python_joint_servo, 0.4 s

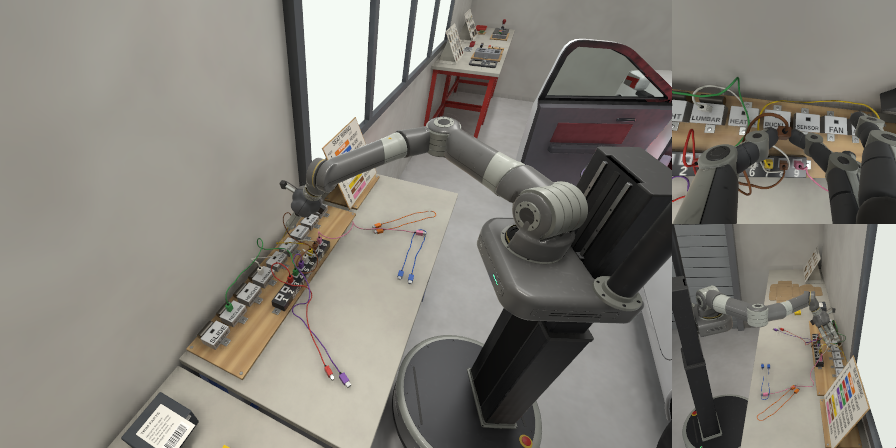R joints 68 87 83 97 87 -84 -10, 720 -271 190, 42 -30 -86, -37 -92 14, 12, tips 0 -20 176, 30 95 176, 0 16 178, -30 94 176. Torso joints 894. Base. Camera 528 639 951, 4 -76 -65, -100 -4 -1
arm.servo_j([1.180, 1.515, 1.446, 1.690, 1.520, -1.461, -0.183])
arm.gripper.move(0.012)
arm.move_thumb(0.000, -0.020, 0.176)
arm.move_index(0.030, 0.095, 0.176)
arm.move_middle(0.000, 0.016, 0.178)
arm.move_ring(-0.030, 0.094, 0.176)
torso.move(0.894)
base.move(0.000, 0.000, 0.000)

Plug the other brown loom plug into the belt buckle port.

arm.servo_j([1.138, 1.687, 1.362, 1.596, 1.071, -1.266, -0.129])
arm.gripper.move(0.000)
arm.move_thumb(0.000, -0.006, 0.171)
arm.move_index(0.030, 0.094, 0.176)
arm.move_middle(0.000, -0.004, 0.170)
